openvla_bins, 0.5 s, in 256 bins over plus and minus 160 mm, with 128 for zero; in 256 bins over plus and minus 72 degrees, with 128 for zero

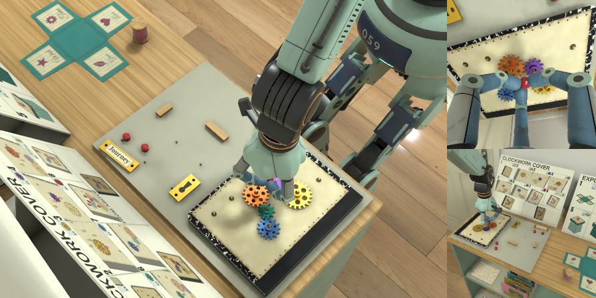R 74 58 963, -4 51 86, 100 2 3, 8, tips 0 -10 132, 16 9 132, -8 4 132. Camera 1713, 3 -51 -86

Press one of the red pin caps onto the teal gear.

128 153 121 128 128 128 0 128 128 128 128 128 128 128 129 129
